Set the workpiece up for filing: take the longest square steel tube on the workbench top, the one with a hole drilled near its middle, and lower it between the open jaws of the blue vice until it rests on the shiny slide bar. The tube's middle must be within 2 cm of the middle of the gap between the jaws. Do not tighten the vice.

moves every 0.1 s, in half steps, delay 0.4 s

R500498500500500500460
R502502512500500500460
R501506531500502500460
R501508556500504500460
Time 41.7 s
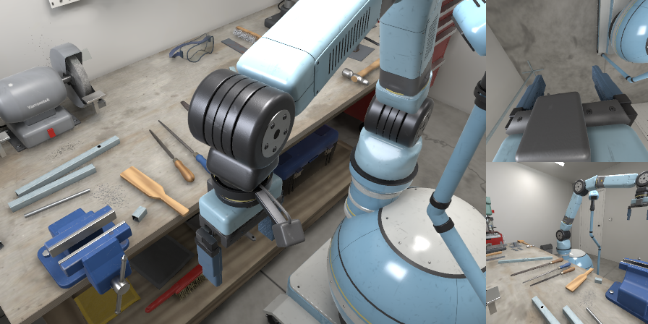C543 R501621334500600500572500570094e567548422

R503514577500506500468
R504518593500506500500
R503520602500508500500
R502520606500508500500
R504522606500508500500
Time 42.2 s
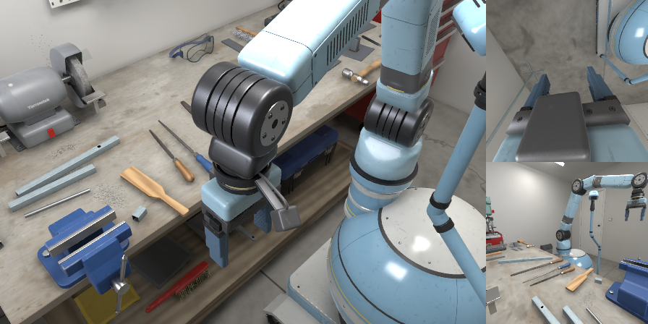C543 R501623345500600500573500568065e570545429

R504522606502508499500
R502522606502510499500
R502522606500510500500
R502524606500510500500
R504524606500510500500
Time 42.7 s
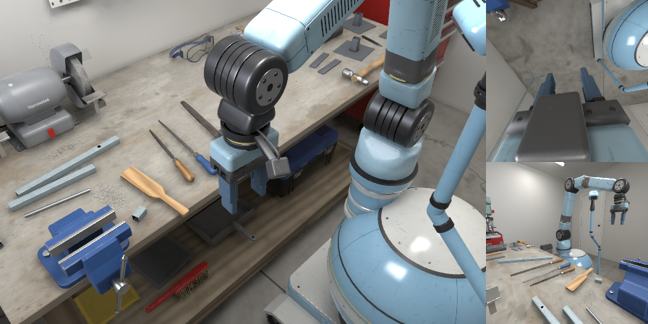C543 R502629372500600500578500563051e579538445

R504524606502510499500
R504524606502510499500
R504526606502510499500
R502526606500510500500
R504526604500510500500
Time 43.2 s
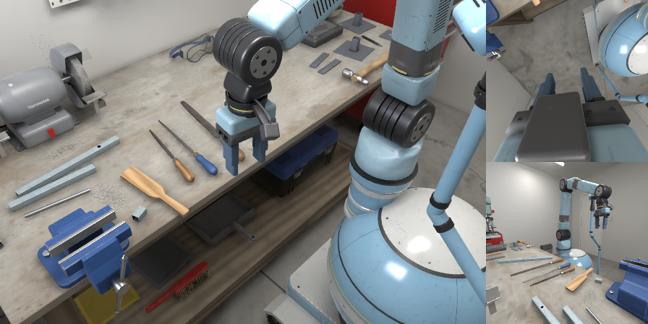C543 R503636400500600499583500555051e588535458

R504528604501512502500
R504528604503512501500
R504528604502510499500
R502530604500510500500
R504532604500510500500
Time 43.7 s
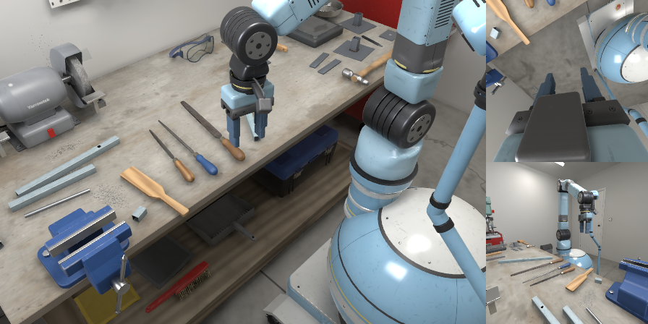C543 R504644428500600499588500547051e596534466

R504532604502510499500
R504534604502510499500
R504534604501510502500
R505536601500510500500
R502538600502510499500
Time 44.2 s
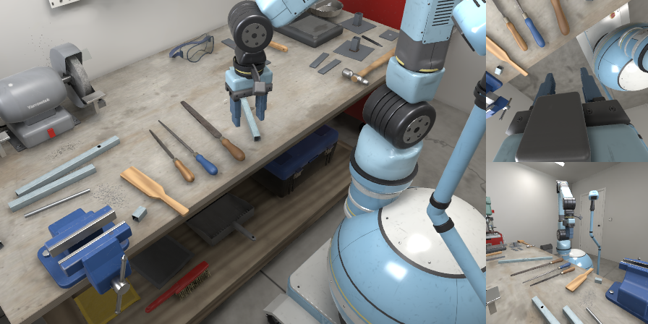C543 R505653456500600499592500538051e598534470

R502542600502508499500
R504544599503508501500
R503548596503508501500
R503550594500508500500e428510491
R502550585500508500500
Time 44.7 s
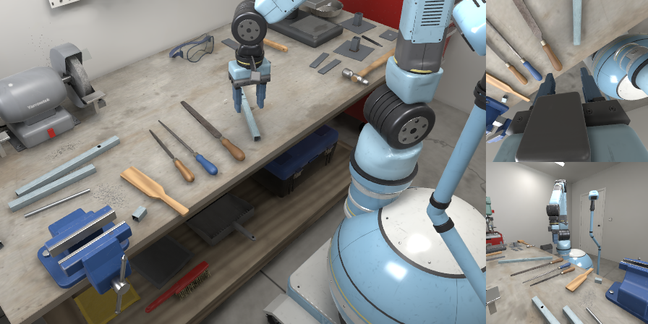C543 R506663483500600499595500530051e591535470

R502548571502506499500
R504542551502504499500
R502532533
R501516516501502502500
R500504506
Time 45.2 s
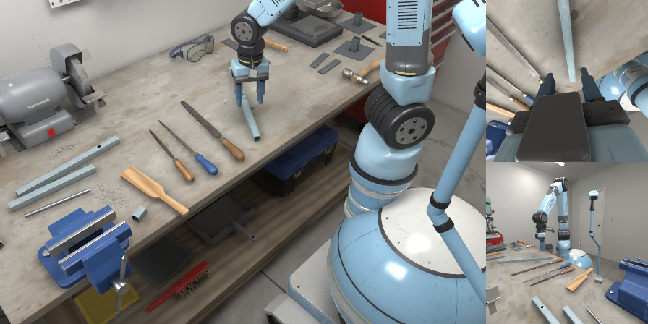C543 R507677506500600499597500523051e574537469

hold
hold
hold
hold
hold
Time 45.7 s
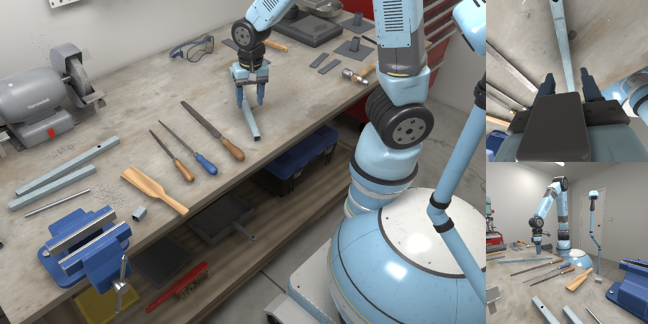C543 R507682511500600500598500522051e568539470

hold
R501496497
hold
hold
hold
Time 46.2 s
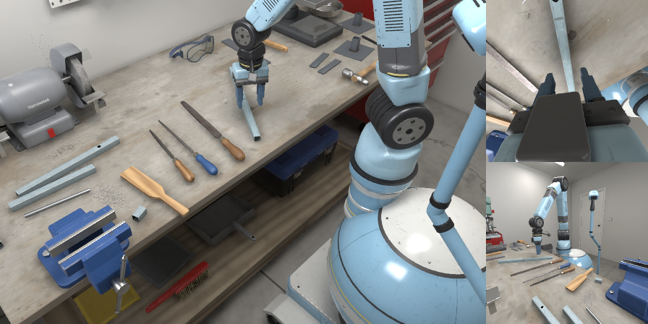C543 R507682511500600500598500522051e568539470

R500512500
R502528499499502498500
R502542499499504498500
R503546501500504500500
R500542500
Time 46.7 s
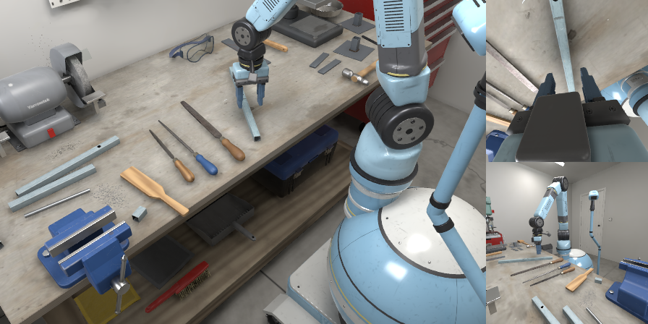C543 R507682510500600500598501522051e567539469

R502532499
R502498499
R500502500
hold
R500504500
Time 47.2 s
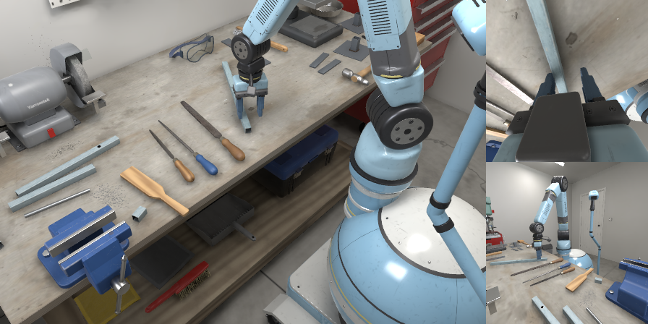C543 R507691511500600500598500520051e558542470

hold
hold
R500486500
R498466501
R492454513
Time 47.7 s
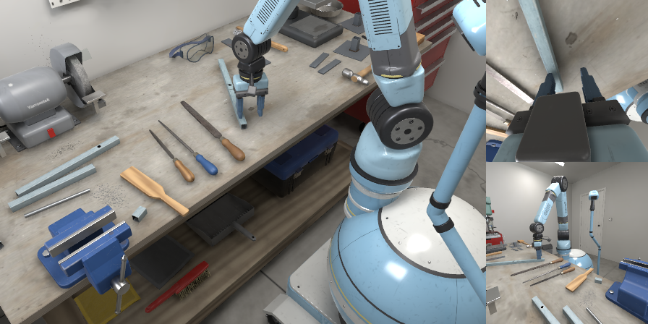C543 R507692511500600500598500520051e558542470

R479456532
R467472548
R461488555
R465514549502498499500
R476540535
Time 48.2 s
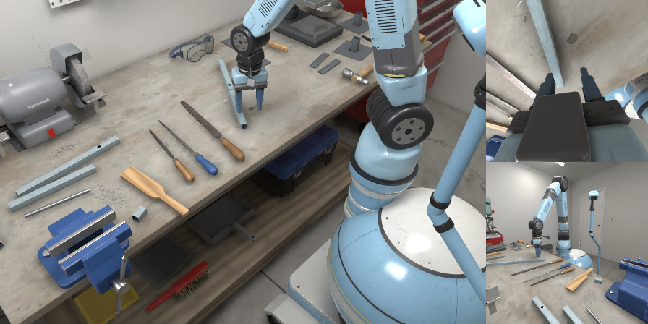C543 R505684514500600500598500520051e562541470

R486552521
R495546510
R500532500
R502520499
R499510498
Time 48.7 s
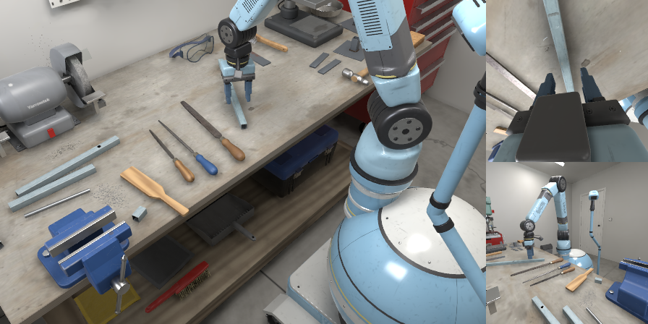C543 R498690525501600500598499521051e549546475

hold
hold
R502496499500500500460
R502498499500500500460
R502498499500500500460
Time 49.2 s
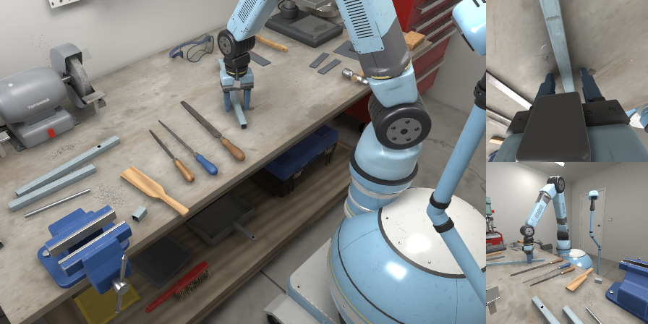C543 R497696525501600500598499521051e545549476

R500498500500500500460
hold
hold
hold
R502488499
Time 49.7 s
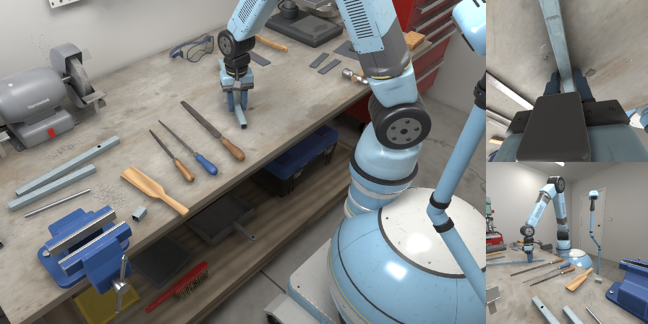C543 R498696525501600500598499521023e545549477

R502474499499500503500
R499452498499496503500
R499430498501494502500
R495408491503484501500
R491394480502472499500
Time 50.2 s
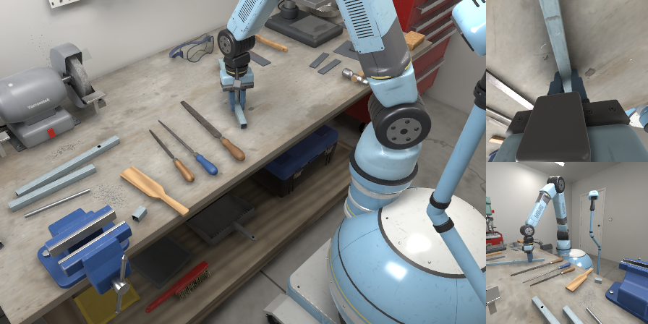C543 R498694525500600499598500521019e546548477

R482396464502466499500
R472408446502462499500
R464428432503460501500
R460446420503462501500
R456464415501462502500
